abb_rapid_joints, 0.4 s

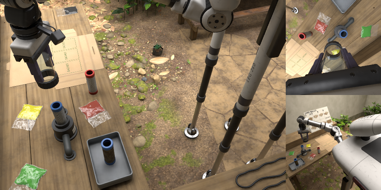R joints 20 107 -78 70 -77 107 -102, 804 172 1019, -1 0 -100, 41 91 0, 52. Torso joints 538. Camera 660 751 1517, -14 -65 -75, -98 21 0
MoveAbsJ [19.9,107.3,-78.4,69.6,-76.7,106.5,-102.3], vmax, fine, tool0;
g_MoveTo 51.7;
Set_torso [538.5];

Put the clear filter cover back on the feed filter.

MoveAbsJ [12.8,106.8,-78.6,67.2,-78.3,106.7,-120.7], vmax, fine, tool0;
g_MoveTo 38.6;
